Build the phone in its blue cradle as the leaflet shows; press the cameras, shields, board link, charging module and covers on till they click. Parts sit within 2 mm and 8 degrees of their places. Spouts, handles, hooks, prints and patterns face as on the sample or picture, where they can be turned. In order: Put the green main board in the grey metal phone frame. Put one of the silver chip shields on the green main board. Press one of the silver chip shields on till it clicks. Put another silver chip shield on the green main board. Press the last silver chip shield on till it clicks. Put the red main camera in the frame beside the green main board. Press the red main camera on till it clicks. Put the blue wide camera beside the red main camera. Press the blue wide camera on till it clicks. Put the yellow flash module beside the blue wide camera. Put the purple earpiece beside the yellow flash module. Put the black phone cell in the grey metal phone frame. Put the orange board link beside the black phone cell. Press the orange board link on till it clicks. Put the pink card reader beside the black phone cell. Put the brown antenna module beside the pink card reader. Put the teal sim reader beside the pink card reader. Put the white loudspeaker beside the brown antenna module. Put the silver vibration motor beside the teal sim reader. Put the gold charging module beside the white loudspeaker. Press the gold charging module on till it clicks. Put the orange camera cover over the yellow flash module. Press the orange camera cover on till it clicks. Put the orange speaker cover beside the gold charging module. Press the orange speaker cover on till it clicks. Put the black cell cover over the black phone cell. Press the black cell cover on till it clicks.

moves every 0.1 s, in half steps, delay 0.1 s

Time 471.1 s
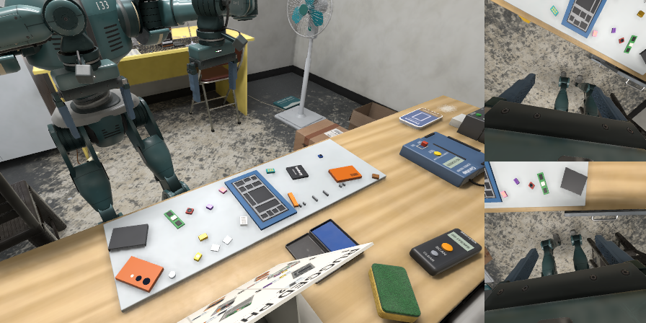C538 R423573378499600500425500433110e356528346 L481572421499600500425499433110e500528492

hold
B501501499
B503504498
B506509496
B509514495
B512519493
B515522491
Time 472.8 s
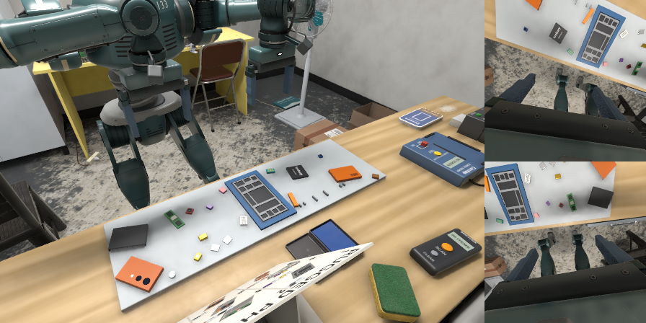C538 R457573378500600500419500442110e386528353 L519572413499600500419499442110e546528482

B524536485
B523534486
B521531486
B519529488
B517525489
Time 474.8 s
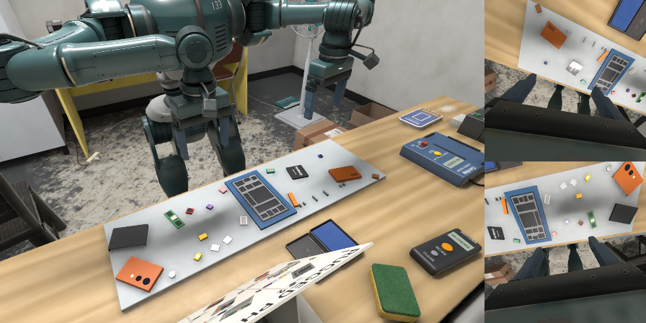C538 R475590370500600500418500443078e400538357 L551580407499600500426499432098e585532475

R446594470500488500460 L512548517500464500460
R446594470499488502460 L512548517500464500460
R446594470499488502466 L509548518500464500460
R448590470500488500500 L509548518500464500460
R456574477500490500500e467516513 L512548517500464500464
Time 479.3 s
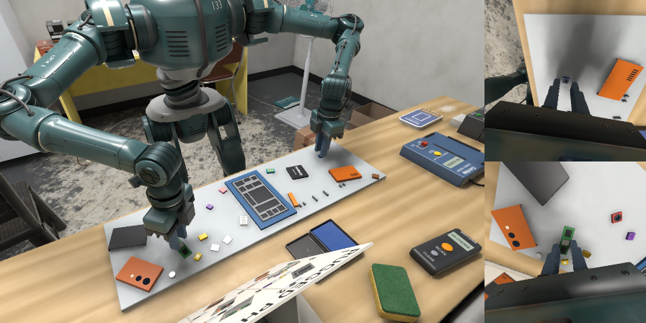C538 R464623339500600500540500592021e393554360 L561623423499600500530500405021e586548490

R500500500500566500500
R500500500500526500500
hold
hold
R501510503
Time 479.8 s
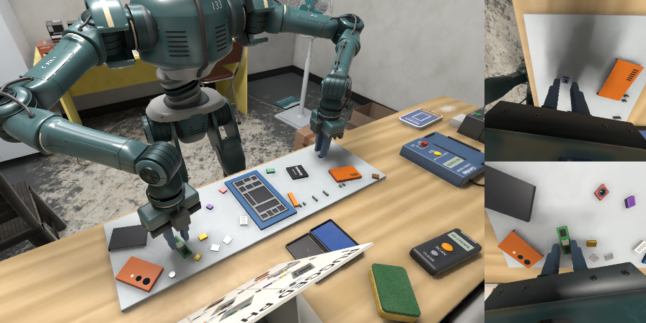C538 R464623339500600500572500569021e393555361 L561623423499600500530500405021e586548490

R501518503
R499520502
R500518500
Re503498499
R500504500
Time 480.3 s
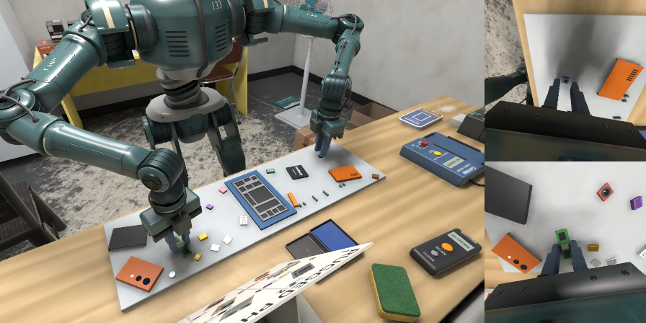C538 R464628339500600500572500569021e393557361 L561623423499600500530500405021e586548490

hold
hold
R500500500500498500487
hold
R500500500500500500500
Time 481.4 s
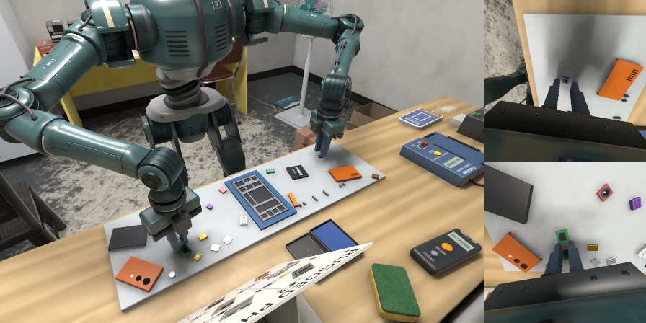C538 R464625339500600500572500570013e393555361 L561623423499600500530500405021e586548490

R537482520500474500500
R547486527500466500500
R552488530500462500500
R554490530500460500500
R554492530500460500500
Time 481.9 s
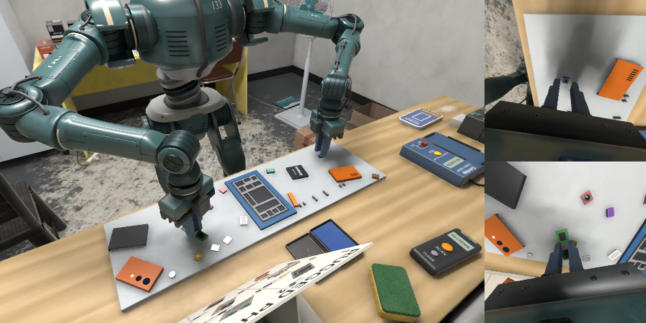C538 R473621345500600500553500585013e400554359 L561623423499600500530500405021e586548490

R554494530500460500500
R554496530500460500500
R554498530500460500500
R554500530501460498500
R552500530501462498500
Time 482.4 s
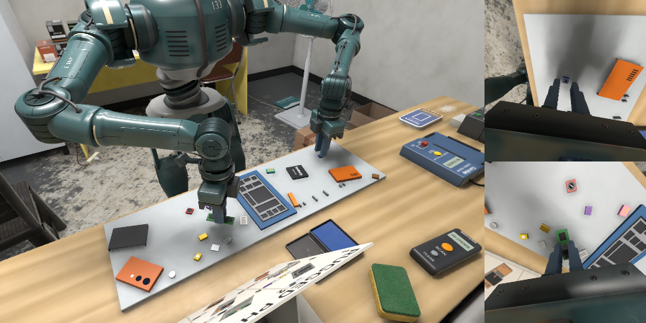C538 R487619353500600500519500598013e413555359 L561623423499600500530500405021e586547490

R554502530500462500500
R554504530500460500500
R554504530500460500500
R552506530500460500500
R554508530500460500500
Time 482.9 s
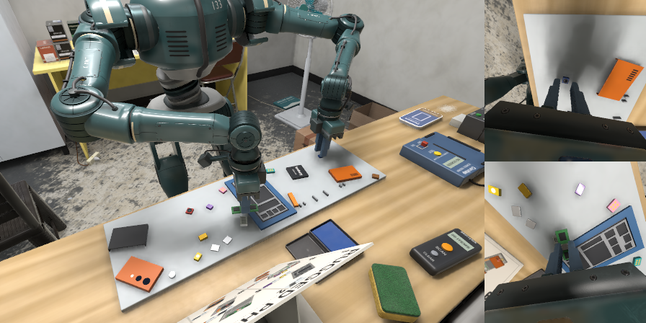C538 R501620361500600501483499598013e427555360 L561623423499600500530500405021e586548490

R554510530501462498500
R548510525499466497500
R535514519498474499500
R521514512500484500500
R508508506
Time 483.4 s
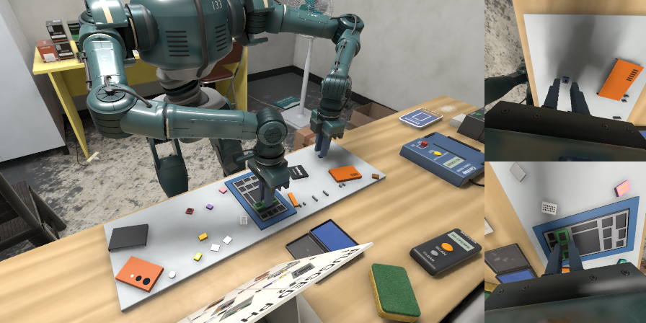C538 R514623368500600500452500588013e439556365 L561623423499600500530500405021e586547490

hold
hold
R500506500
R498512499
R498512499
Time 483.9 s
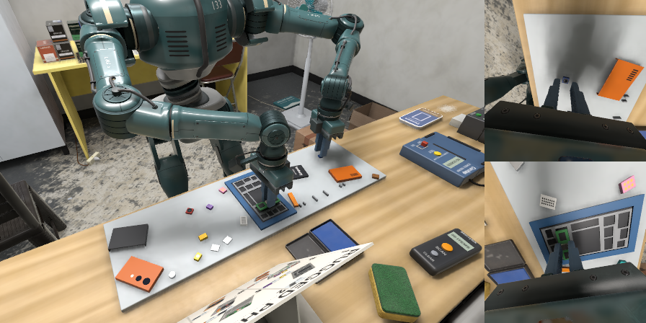C538 R515625369500600501450499586013e441557366 L561623423499600500530500405021e586548490

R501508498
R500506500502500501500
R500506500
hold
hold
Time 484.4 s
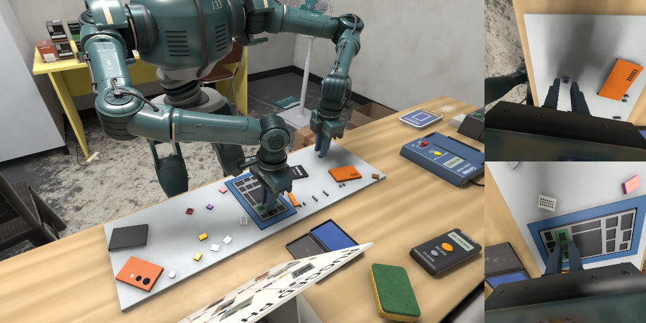C538 R515626369500600502450498587013e441558366 L561623423499600500530500405021e586547490

R500502500500500500511
hold
hold
hold
R501500498
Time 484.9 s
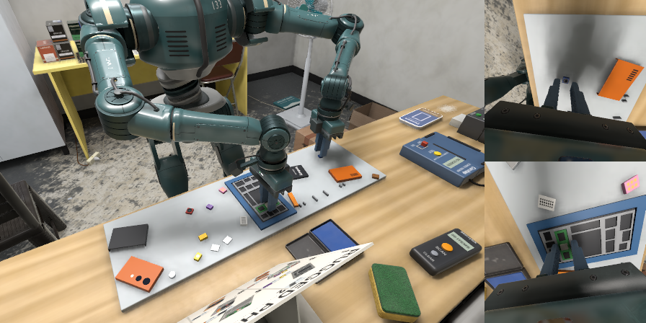C538 R515626369500600502450498587023e441558366 L561623423499600500530500405021e586548490

R501492498
R498482495498498499500
R482474482498490499500
R463472462500482500500
R442480441500474500500
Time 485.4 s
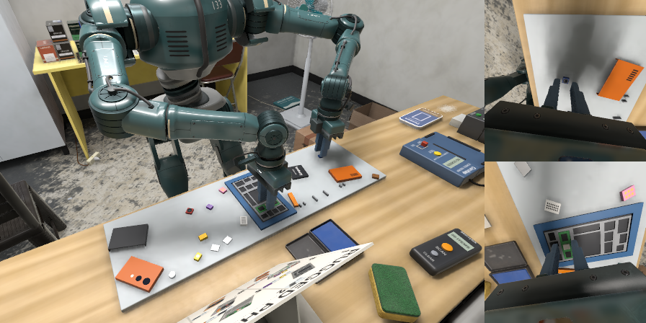C538 R512622366500600501446499584024e439556365 L561623423499600500530500405021e586548490

R430488429500468500500
R423498425500464500500
R424506426500464500500
R438514439499472502500
R456520457499480502500
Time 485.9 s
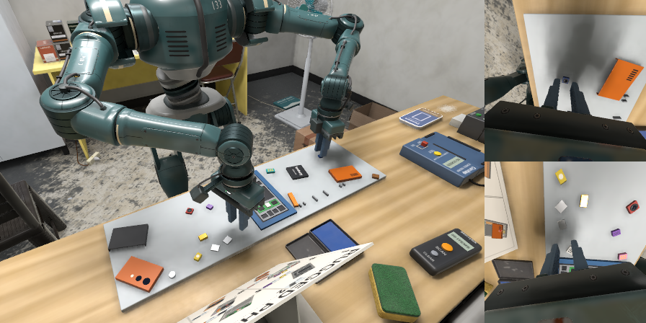C538 R494621348500600501424500565024e422553359 L561623423499600500530500405021e586547490

R477514478500488500500
R491506491
hold
hold
R502508501
R500518500
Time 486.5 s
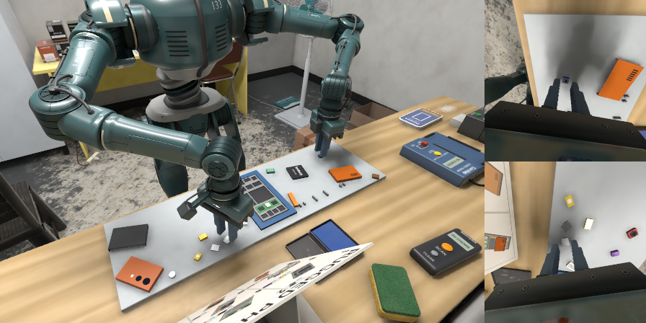C538 R490623343500600501419499559024e418553359 L561623423499600500530500405021e586547490

R500524500
R500522500
R502514501
R500506500
hold
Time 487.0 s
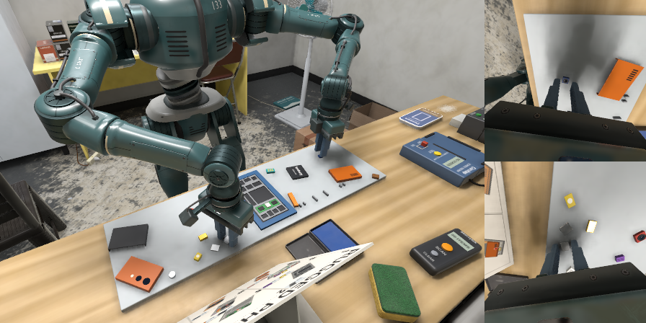C538 R490628343500600501419499559024e419556359 L561623423499600500530500405021e586548490

hold
hold
R500500500500502500486
hold
hold
hold
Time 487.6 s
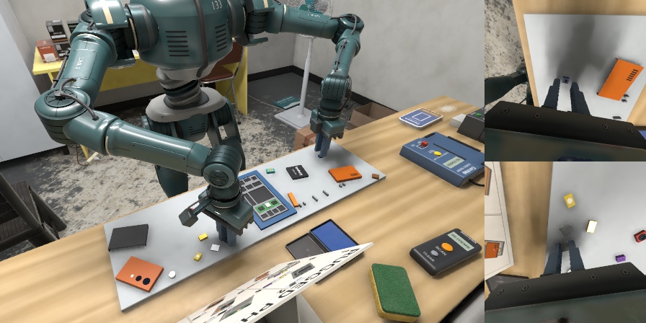C538 R490628343500600501420499560015e419556359 L561623423499600500530500405021e586548490

R500498500
R500486500500498500494
R504474502500500500500
R517466515500506500500
R535468532500514500500
R554474550500520500500
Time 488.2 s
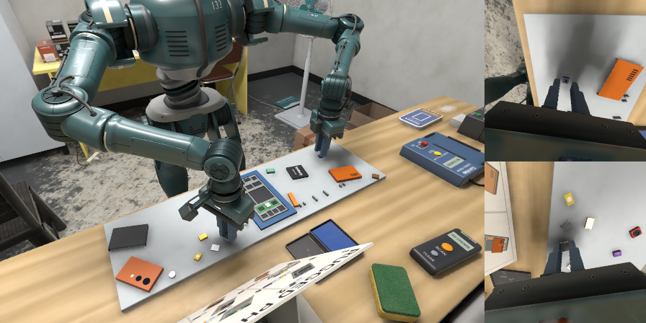C538 R491624344500600501421499561015e419554359 L561623423499600500530500405021e586548490

R563484559500524500500
R567492563500526500500
R567498563500528500500
R567504563500528500500
R566512561500526500500
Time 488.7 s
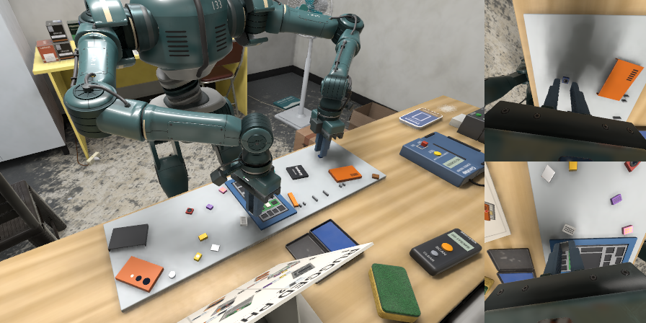C538 R509620361500600500438500578015e436554363 L561623423499600500530500405021e586548490

R555520551500520500500
R540524537500516500500
R520516518
R506506505
R500502500
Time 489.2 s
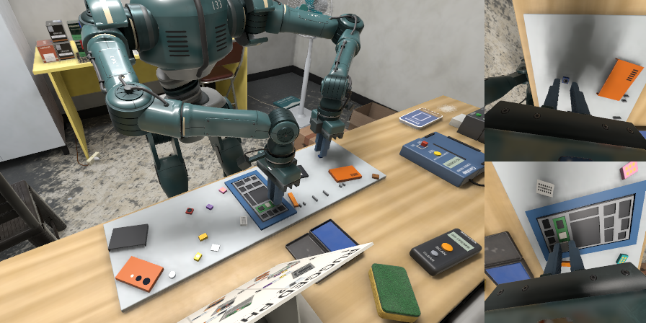C538 R519624371499600500450499586015e445557368 L561623423499600500530500405021e586548490

hold
R500500500
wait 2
R500502500501500498500
R500504500
R500506500
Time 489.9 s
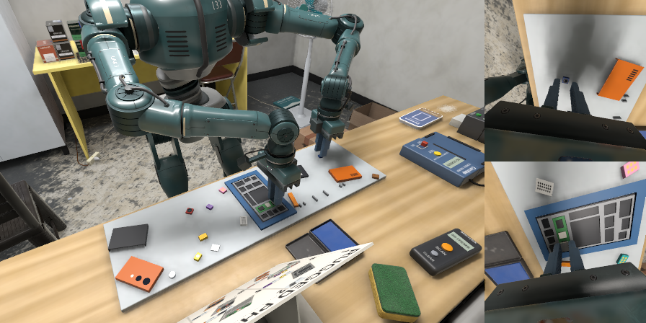C538 R520624371500600501450500586015e445557368 L561623423499600500530500405021e586548490

R500506500
R500508500
hold
hold
R500502500
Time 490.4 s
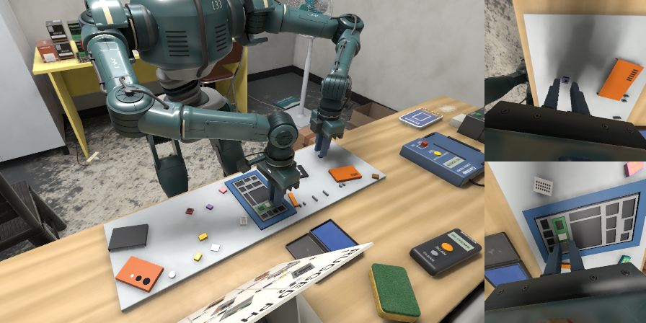C538 R519626371500600501450500586015e445558368 L561623423499600500530500405021e586547490

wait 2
R500502500500500500510
hold
R500498500
R500488500
R500486500
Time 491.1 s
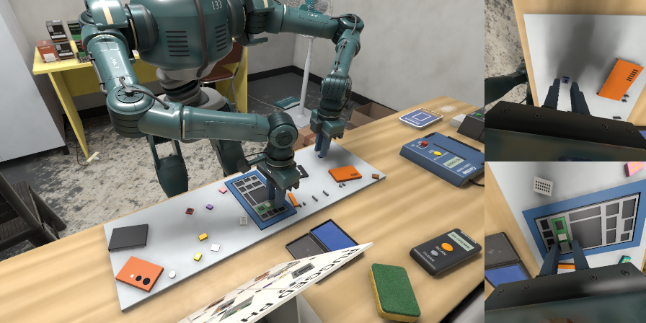C538 R519625371500600501450500586025e445558368 L561623423499600500530500405021e586548490

R500492500500500500492
hold
hold
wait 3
R500500500500500500490
hold
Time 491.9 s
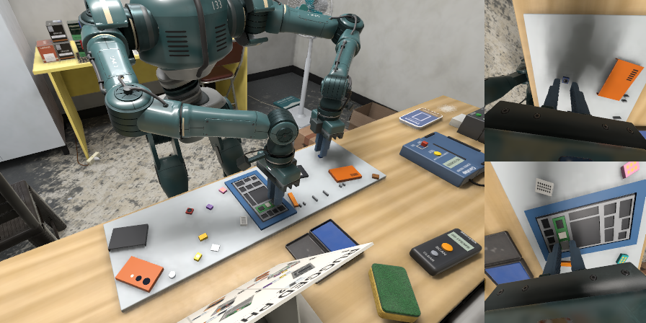C538 R519624371500600501450500586017e445557368 L561623423499600500530500405021e586547490

hold
hold
R500502500
R500506500
R500512500499500502500
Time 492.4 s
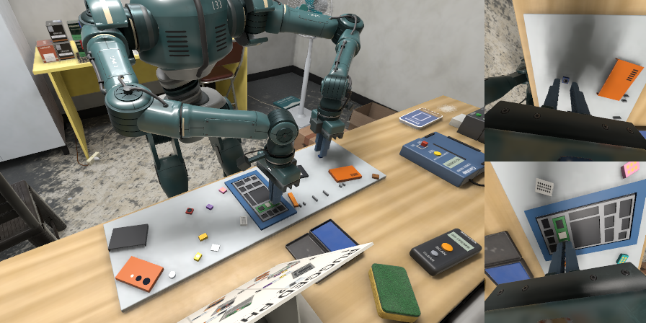C538 R519624371500600501450500586004e445557368 L561623423499600500530500405021e586547490

R500518500
R500526500
R500534500
R500538500
hold
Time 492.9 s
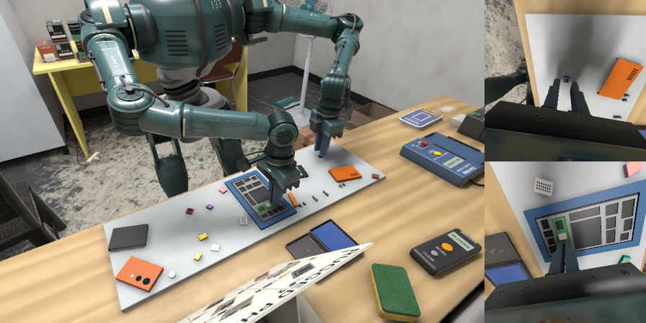C538 R519626371500600500450500586004e446558368 L561622423500600500530500405021e586547490

R500528500
R500512500
R500502500
hold
hold
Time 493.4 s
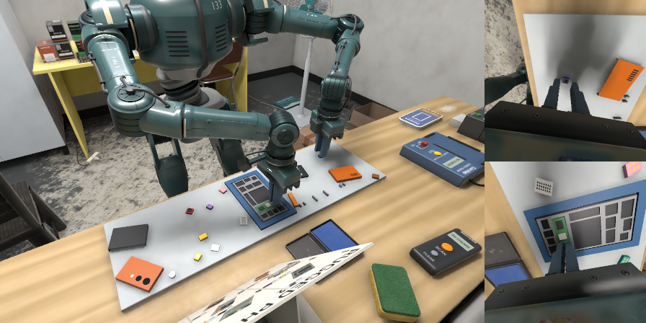C538 R519625371499600500450499586004e446558368 L561623423499600500530500405021e586548490

hold
hold
R500496500500500500519
R497488496500502500500
R485478486500510500500
R465474470500520500500
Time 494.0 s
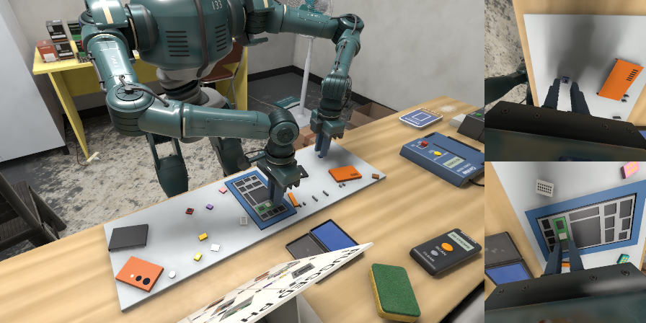C538 R519624371499600500451500587018e445557368 L561623423499600500530500405021e586548490

R449478453500530500500
R438484444500536500500
R434490439500538500500
R432494439500538500500
R431500440500538500500
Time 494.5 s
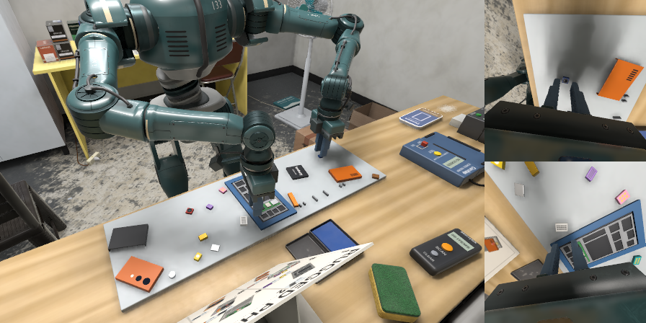C538 R503619356500600500482500598023e428554361 L561623423499600500530500405021e586547490

R433504441500540500500
R434508439500540500500
R435512442500538500500
R445518452500530500500
R461520466500522500500
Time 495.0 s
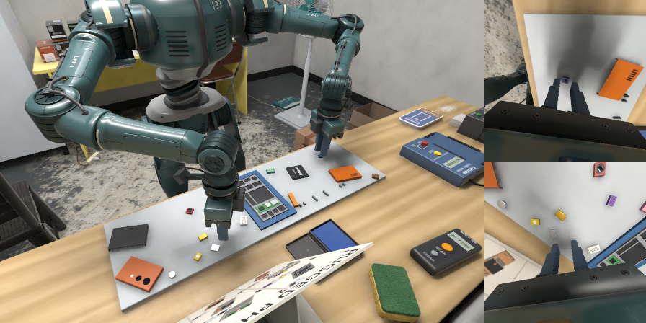C538 R487621342500600500513500599023e416554359 L561623423499600500530500405021e586547490

R480514482
hold
hold
hold
R500510500
R500520500
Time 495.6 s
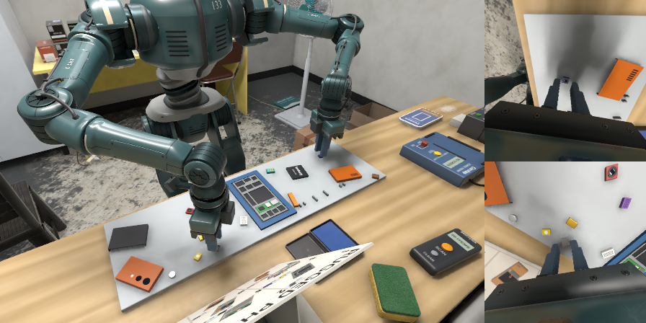C538 R484623338500600500520500598023e412555359 L561623423499600500530500405021e586547490

R500526500
R500522500
R500514500
hold
hold
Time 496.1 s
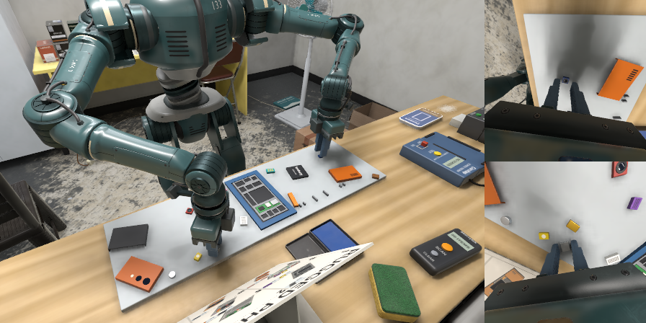C538 R483628338500600500520500598023e413557359 L561623423499600500530500405021e586547490

hold
R500500500500502500486
hold
hold
hold
R500492500
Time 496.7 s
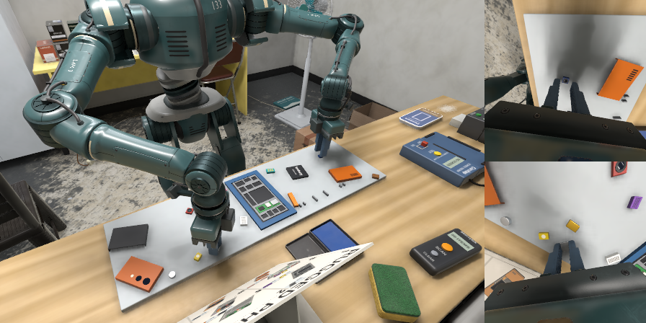C538 R483628338500600500521500598015e413558359 L561623423499600500530500405021e586547490

R500480500
R507470508500494500500
R519470520500484500500
R533474533500474500500
R544480543500468500500
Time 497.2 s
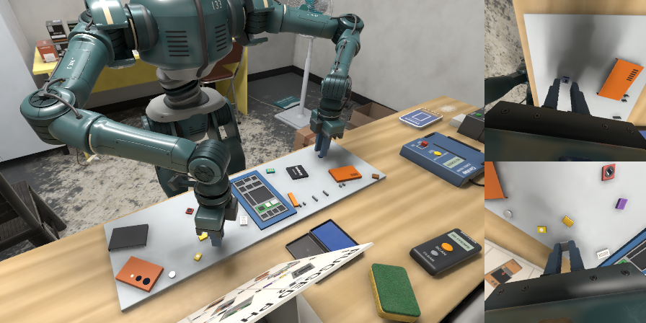C538 R486623341500600500513500599015e413555359 L561623423499600500530500405021e586547490

R550488548500464500500
R551494551500462500500
R551496551500460500500
R551500551500460500500
R551504551500462500500
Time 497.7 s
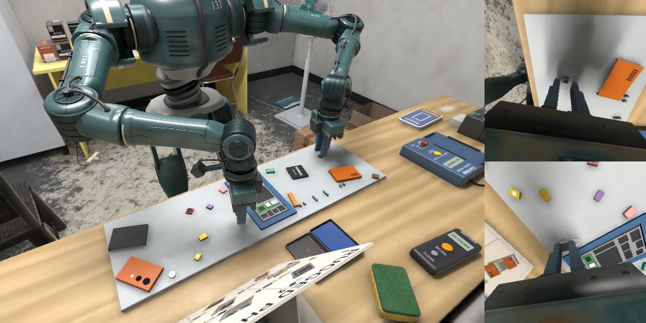C538 R499620354500600500479500598015e423555360 L561623423499600500530500405021e586548490

R551510551500462500500
R545516544500466500500
R536522535500474500500
R523518522500484500500
R508510511500492500500
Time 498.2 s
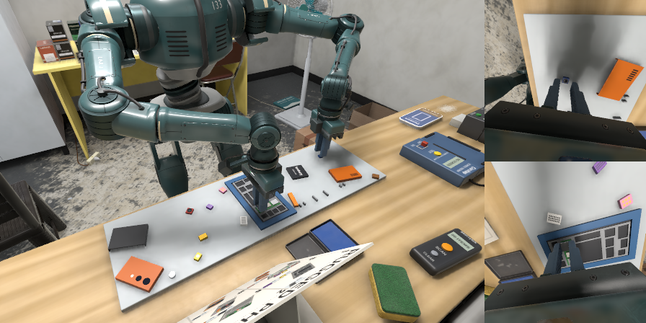C538 R511624366500600500451500587015e436557364 L561623423499600500530500405021e586548490

hold
R500500500
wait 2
R500502500501500498500
R500504500
R500506500
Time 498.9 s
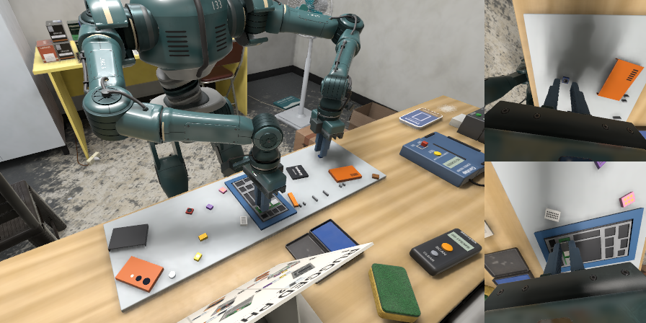C538 R511625366500600500450500586015e436557364 L561623423499600500530500405021e586548490

R500508500
R500508500
R500506500
hold
hold
R500502500500500500510
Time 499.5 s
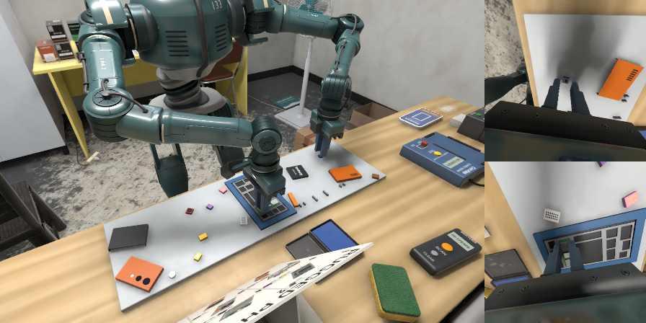C538 R511626366501600500450500586015e436558364 L561623423499600500530500405021e586547490

hold
R500498500
R500488500
R500486500
R500492500500500500492
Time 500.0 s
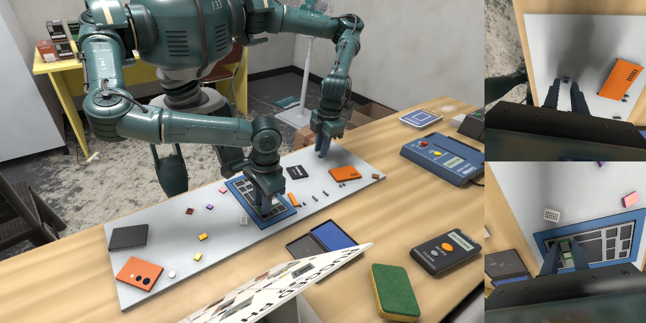C538 R511625366501600500450500586025e436557364 L561623423499600500530500405021e586548490

hold
hold
hold
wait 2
R500502500500500500490
hold
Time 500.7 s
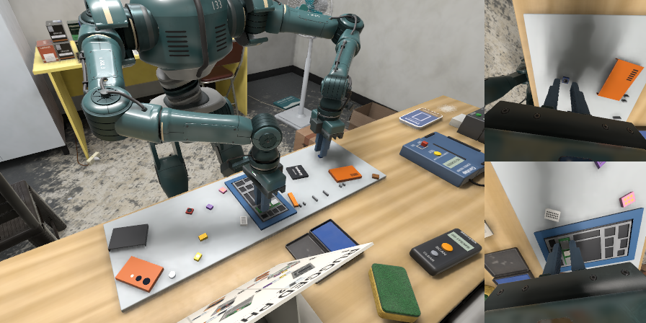C538 R511624366501600500450500586012e436557364 L561623423499600500530500405021e586547490

hold
hold
hold
R500504500
R498510499499500502500
R498520499
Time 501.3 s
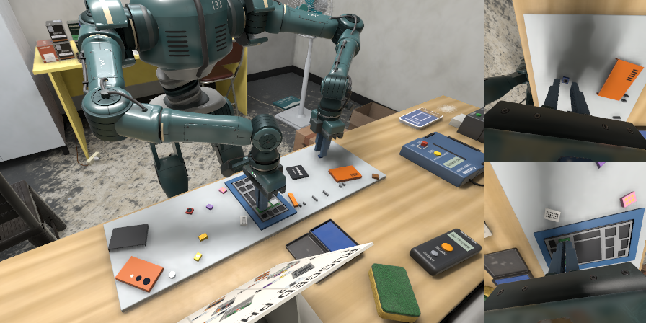C538 R511625366500600500450500586004e436557364 L561623423499600500530500405021e586547490

R500526500
R500534500
R500536500
R500538500
R500528500
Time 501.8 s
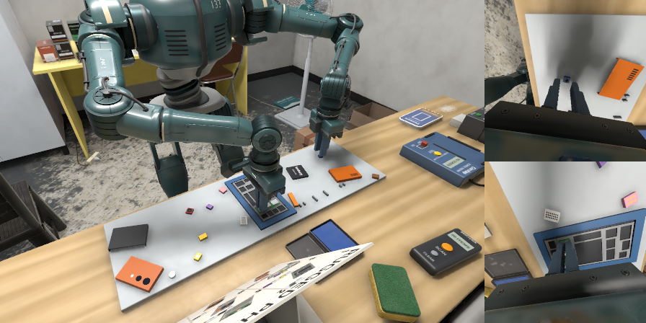C538 R511626366500600499450501586004e437558364 L561623423500600500530500405021e586547490

R500512500
R500504500
R500502500
hold
hold
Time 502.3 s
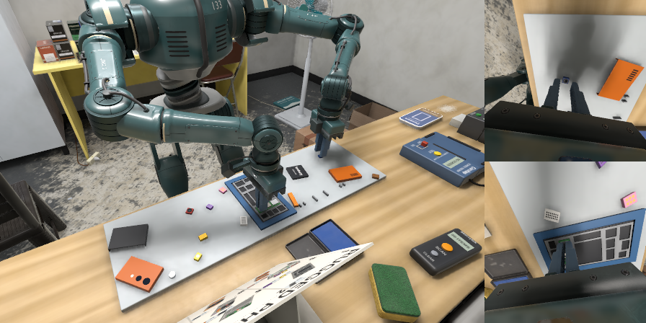C538 R511625366500600500450500586004e437557364 L561623423499600500530500405021e586548490

hold
R500496500500500500520
R497488501500502500500
R480478499500510500500
R458474500500520500500
R435480498500530500500
